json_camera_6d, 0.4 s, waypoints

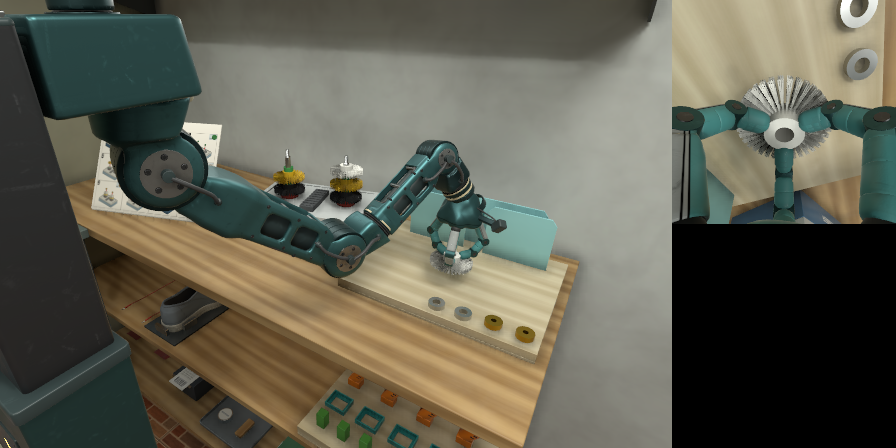R 255 78 913, -5 90 43, -99 0 -11, 30, tips 0 -23 135, 20 12 135, -21 12 135. Base. Camera 1366, 0 -89 -45
{"arm": {"position": [0.255, 0.078, 0.913], "rotation": [0.105, 0.434, -0.895, -0.993, 0.004, -0.115], "gripper": 0.030, "thumb": [0.000, -0.023, 0.135], "index": [0.020, 0.012, 0.135], "middle": [-0.021, 0.012, 0.135]}, "base": [0.000, 0.000, 0.000]}

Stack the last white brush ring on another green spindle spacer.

{"arm": {"position": [0.186, -0.032, 0.994], "rotation": [0.436, 0.395, -0.809, -0.871, -0.041, -0.490], "gripper": 0.015, "thumb": [0.000, -0.017, 0.132], "index": [0.010, 0.006, 0.129], "middle": [-0.011, 0.006, 0.129]}, "base": [0.000, 0.000, 0.000]}
